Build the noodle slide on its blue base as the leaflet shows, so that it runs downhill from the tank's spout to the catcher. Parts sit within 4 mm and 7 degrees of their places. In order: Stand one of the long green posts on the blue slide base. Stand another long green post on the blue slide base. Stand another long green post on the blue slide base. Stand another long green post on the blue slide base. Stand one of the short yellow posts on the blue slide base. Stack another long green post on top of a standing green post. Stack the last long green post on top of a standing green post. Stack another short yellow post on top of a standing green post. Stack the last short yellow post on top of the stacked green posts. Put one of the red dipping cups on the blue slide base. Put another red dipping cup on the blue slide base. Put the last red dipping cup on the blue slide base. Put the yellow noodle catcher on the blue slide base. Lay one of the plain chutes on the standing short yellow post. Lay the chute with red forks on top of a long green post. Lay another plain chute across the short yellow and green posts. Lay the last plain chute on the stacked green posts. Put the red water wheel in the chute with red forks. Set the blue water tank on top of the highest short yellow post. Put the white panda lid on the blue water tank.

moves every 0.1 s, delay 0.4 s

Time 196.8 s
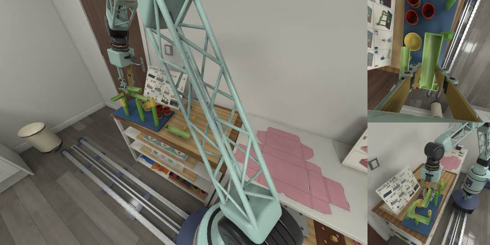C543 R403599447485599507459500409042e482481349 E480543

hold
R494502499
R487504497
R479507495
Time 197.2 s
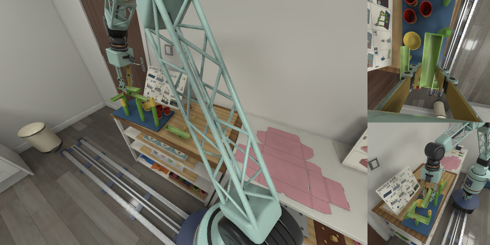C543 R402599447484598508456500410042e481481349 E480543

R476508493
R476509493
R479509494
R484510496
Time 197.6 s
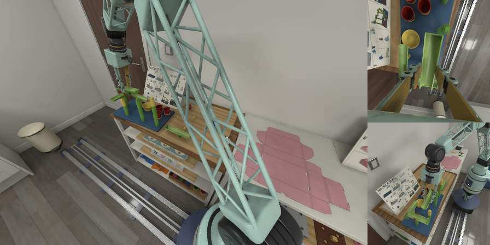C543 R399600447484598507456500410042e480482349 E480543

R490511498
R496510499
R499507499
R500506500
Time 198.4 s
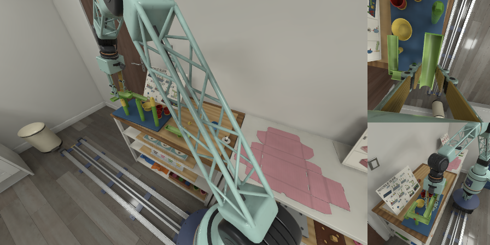C543 R387608443484598508456500410042e472488350 E480543

R502508499501500502500
R503505499
hold
hold
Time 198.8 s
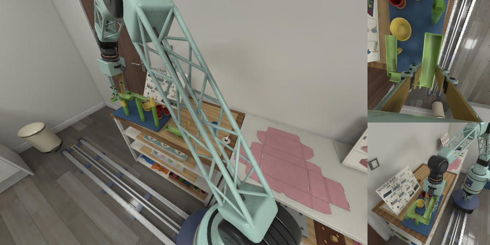C543 R387611443484598508456500410042e471489350 E480543

hold
R500501500500500500516
hold
hold
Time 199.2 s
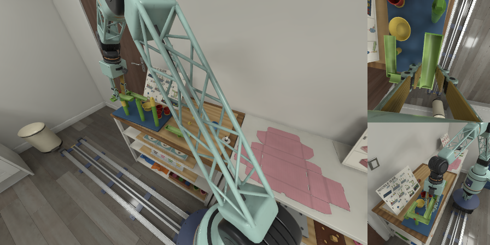C543 R388613443482598509456500410042e472487350 E480543

hold
R500499500
R499493500
R500485500
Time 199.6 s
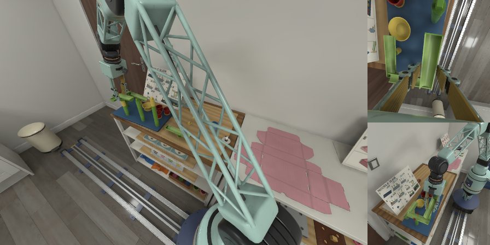C543 R388613443482598508456500410057e472488350 E480543

R500475499
R502470495499501499500
R509469482499501498500
R518475469499501498497
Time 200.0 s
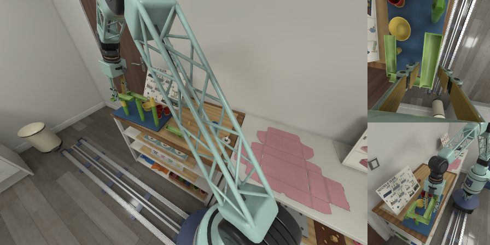C543 R388612443482598508456500410058e472487350 E480543

R524487458499500498500
R527500454498500497500
R526509453497500496500
R526512454497501496500
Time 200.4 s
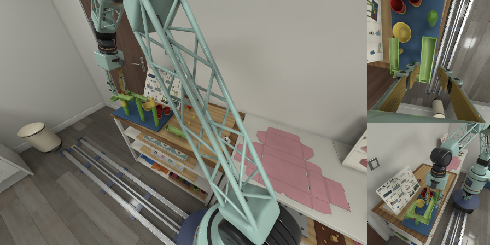C543 R391599438484598508455500411058e475482346 E480543

R527514454
R529515455497500497500
R531514457497500496500
R533515459497501496500
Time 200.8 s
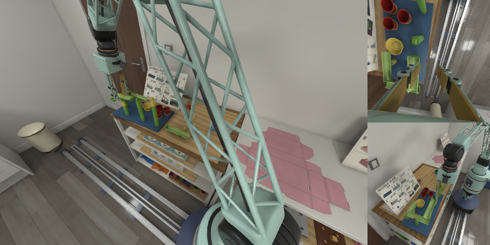C543 R401599419486599507455500411055e483470333 E480543

R537515463497501496500
R541516468497501496500
R544516474496501495500
R547517479
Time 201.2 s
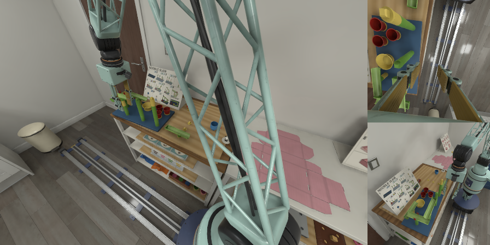C543 R414606401489599506454501411055e490461322 E480543

R550516486497500496500
R552515491497500495500
R553515497497501495500
R553515501498501496500
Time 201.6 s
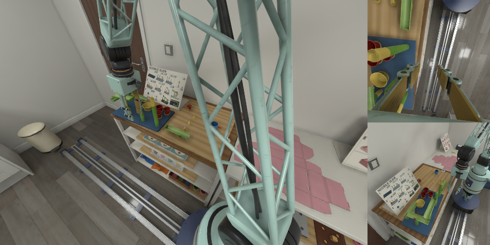C543 R429611389493600504453500412055e497456315 E480543

R553515504498501496500
R552515505498501495500
R551517507499501495500
R550520508499501495500
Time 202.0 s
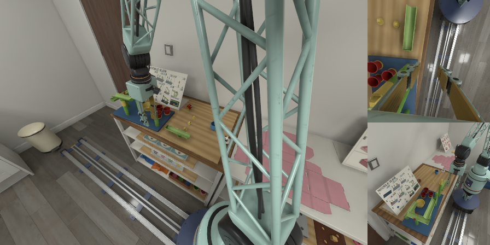C543 R453619385497600501452500412055e505453314 E480543

R544523508
R537526509500500496500
R526525507500500496500
R517524506
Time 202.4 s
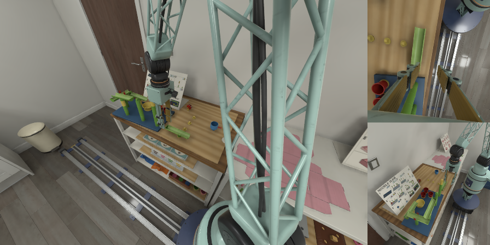C543 R475626387500600499451499413055e512453318 E480543

R509520505500500497500
R505514503
hold
hold
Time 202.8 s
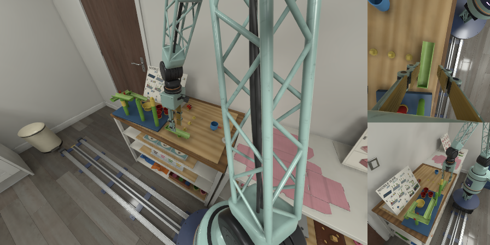C543 R488635389503600498451499413055e515456327 E480543

hold
hold
R501507501499501499500
R501513501498502498500
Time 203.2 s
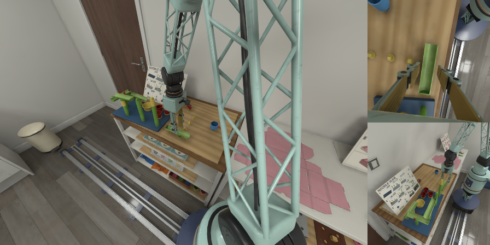C543 R491641391505600497451500413055e514459332 E480543

R501518501
R500517500499501499500
R500514500
R500511501
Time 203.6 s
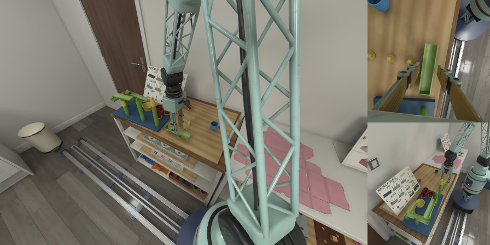C543 R491642391506600497450500413055e513459333 E480543

hold
R500502500
hold
R500500500500500500483
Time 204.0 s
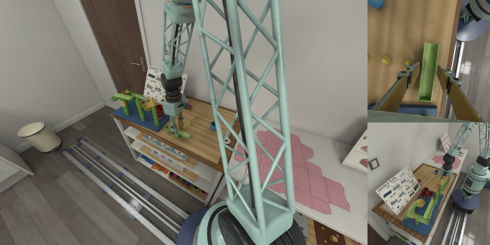C543 R491649391507600495449499414055e510464339 E480543

hold
hold
hold
hold
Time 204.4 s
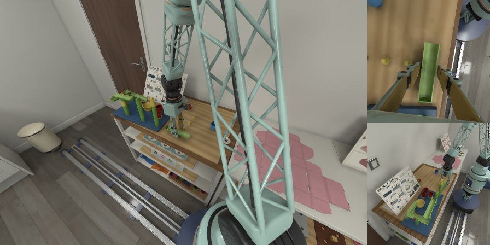C543 R491650391507600495449499414055e510464340 E480543

R500500500500500500495
hold
hold
hold
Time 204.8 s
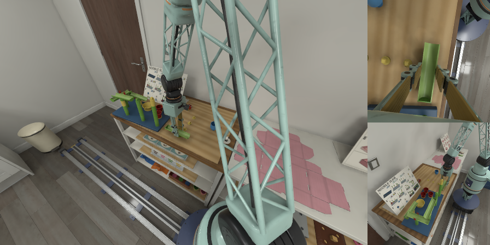C543 R491650391507600495449499414042e510464340 E480543

R501499499503499504500
R502498498505499508500
R503491498504500506500
R501484499
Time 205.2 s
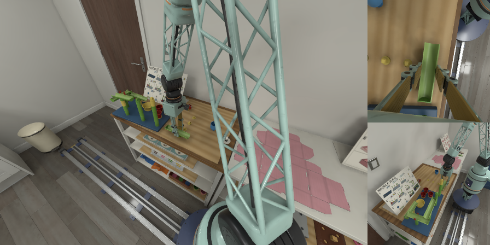C543 R491650391507600495449499414042e510464340 E480543

R500477500
R500473500
R500464500500500500500
R500455500
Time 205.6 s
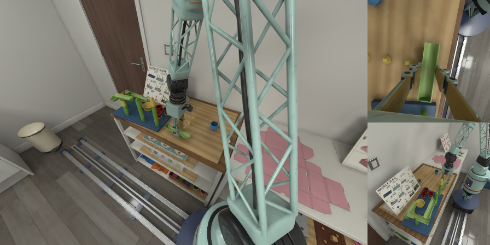C543 R492648390499600501449500414042e514461336 E480543

R500448500
R500447500499499500500
R499455499499494500500
R498466499499488500500
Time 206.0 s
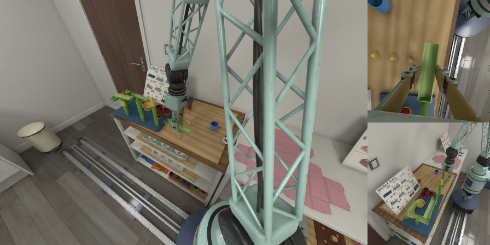C543 R492634390500600501449500414042e518456327 E480543

R496474499499483499500
R495477499499481499500
R493480499500481500500
R491480499500481500500
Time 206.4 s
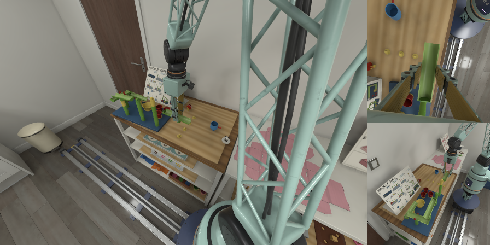C543 R492614390499600501454500411042e524448312 E480543

R489480498500480500500
R487481499499480500500
R486483500499481500500
R484484500499481501500
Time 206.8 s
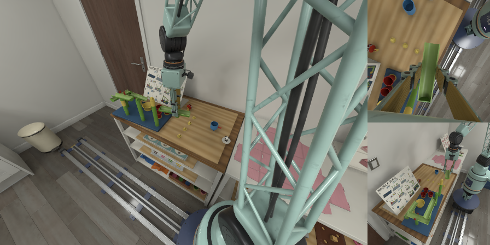C543 R490604389500600500480500402042e526446305 E480543

R482486501500481501500
R482487501500481501500
R481488502500481500500
R480489502499481500500
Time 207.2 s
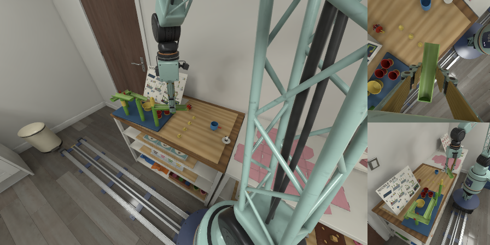C543 R484596389501600500509500400042e526445301 E480543

R479490503500481501500
R479492503500481501500
R479492504500481501500
R479494505500481501500
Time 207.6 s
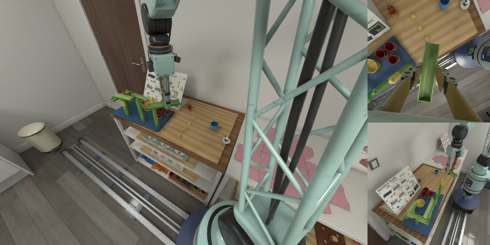C543 R476591390501600500537500407042e524445300 E480543

R479494505499481501500
R479495505500481501500
R479495506500481501500
R479496506500481501500
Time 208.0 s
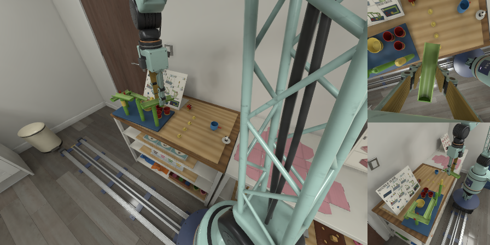C543 R467587391501600500562500422042e520446301 E480543

R479497507500481501500
R479497508500481501500
R479497508500480501500
R479498508501480500500
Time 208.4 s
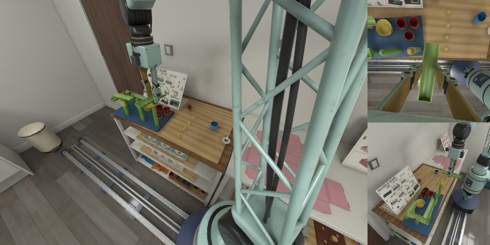C543 R458584393500600500582500442042e516447305 E480543

R480498509501481500500
R480497510500481501500
R480498511500481501500
R480498510500481501500
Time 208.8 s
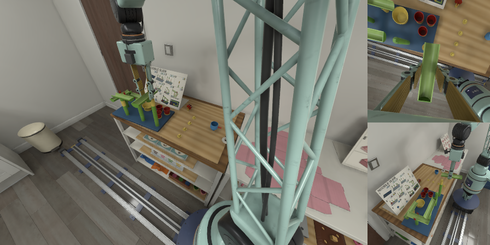C543 R449583397500600499595499468042e511450309 E480543

R480498510501481501500
R480498512501481501500
R480498512500481501500
R481498512500481501500
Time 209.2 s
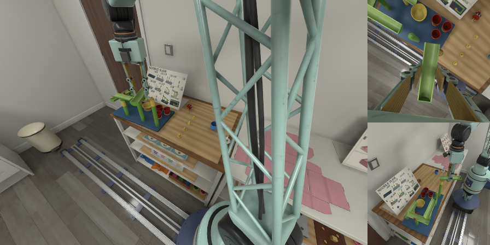C543 R441582401501600499600499496042e506452313 E480543

R481499512500481501500
R480499512501481501500
R480501513501481500500
R481502512501481500500
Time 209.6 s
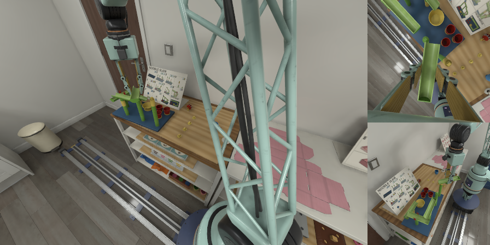C543 R433581405500600500598500521042e500456318 E480543

R481503513500481501500
R482505512500481501500
R483508512500481501500
R484511510501481501500
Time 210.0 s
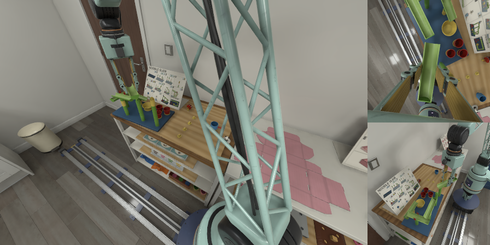C543 R424581411501600500586500551042e495460323 E480543

R487513509501482501500
R490514507501484501500
R494513504501487501500
R497512502501489501500
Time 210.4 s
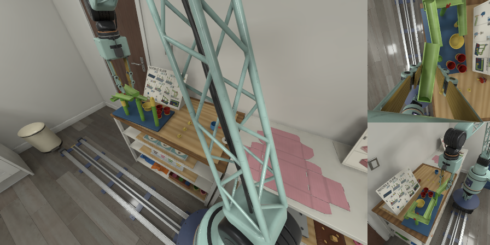C543 R417584416501600499568500574042e489465329 E480543

R499509501501492500500
R500506501500495500500
hold
hold
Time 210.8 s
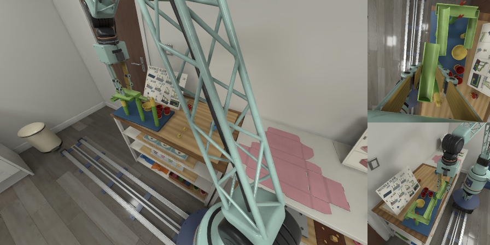C543 R413589418500600500550500587042e485469332 E480543

hold
hold
R504500503
R509501507
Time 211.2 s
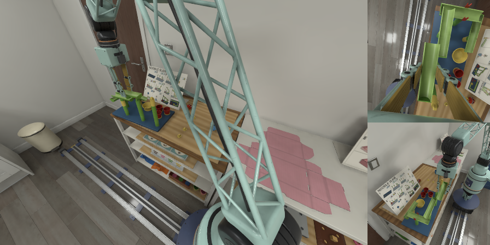C543 R413592419500600500544500590042e484469333 E480543

R514501511499500500500
R517501512
R517503513498500499500
R514505511
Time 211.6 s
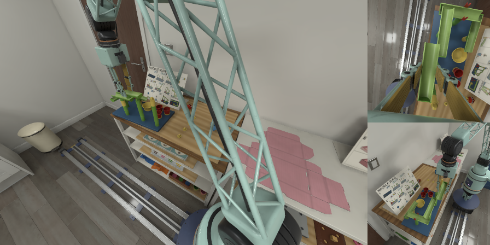C543 R414592420500600500544500590042e484469333 E480543

R510508508
R507508504500500499500
R503508502
R500507500
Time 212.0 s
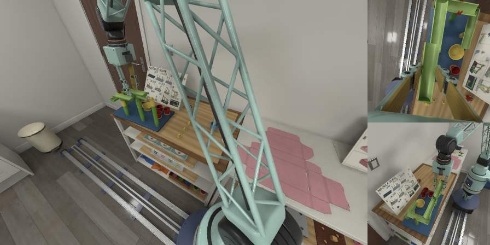C543 R420593425500600498544502590042e487470336 E480543

R500506499
R500506500
R500507500
R500508500
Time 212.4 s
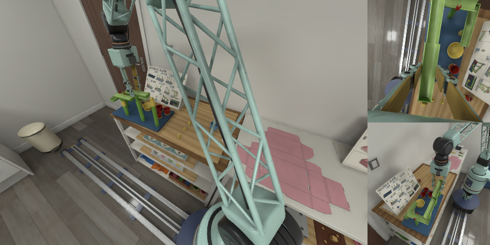C543 R423596426501600497544502590042e487471339 E480543

R501508500501500501500
R502508499501500502500
R502504499501500502500
R500501500
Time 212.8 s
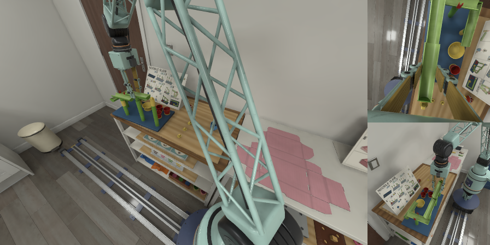C543 R423599426501600497544502590042e487472339 E480543

hold
R500501500
hold
hold
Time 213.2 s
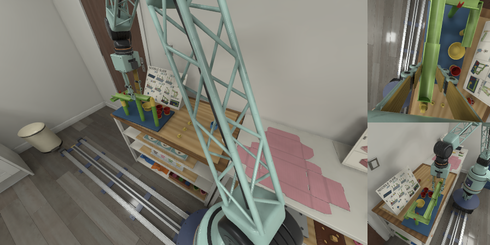C543 R423601426499600499544502590042e488471339 E480543

R500501500500500500516
hold
hold
hold
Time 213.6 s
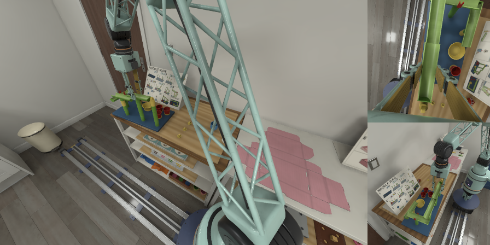C543 R423601426499600498544502590042e488471339 E480543

hold
hold
R500498500
R500492500
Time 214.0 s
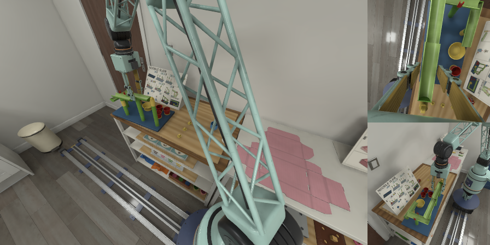C543 R423602426499600498544502590055e488471339 E480543

R500484500
R501474500
R507469503501500501500
R522471510501501503500
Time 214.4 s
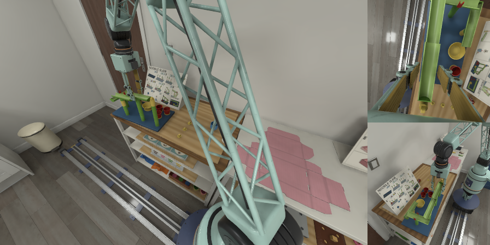C543 R423601426499600498544502590058e488471339 E480543

R536480517502501504516
R545496522502501504500
R547507522502501503500
R549514523502501503500
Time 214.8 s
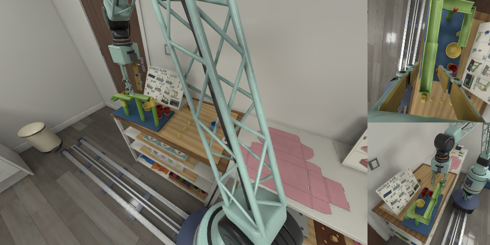C543 R425590427498600500544501590058e490469336 E480543

R548516522502500503500
R548516521503500503500
R547517522503501503500
R547516522503501503500
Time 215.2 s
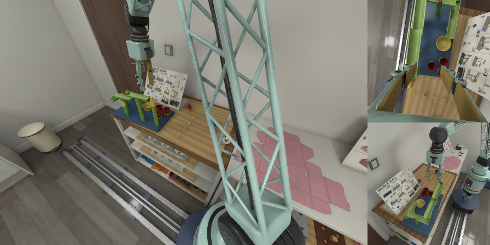C543 R441588435493600502545501589074e502464336 E480543

R547517522503501503500
R547518521503501502500
R547518521503501502500
R546520521503501503500
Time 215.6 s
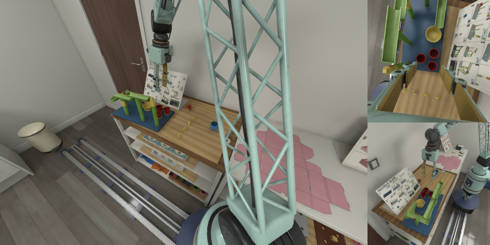C543 R464596445486599505545502589074e513463340 E480543

R545524521503501503500
R543527520503501503500
R541530519503501502500
R538534517503501502500
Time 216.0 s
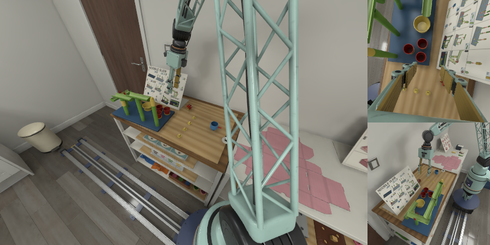C543 R484604454481598508546502589074e523465345 E480543

R533539516503501503500
R526540512503502503500
R519538508503501502500
R511534504503501501500
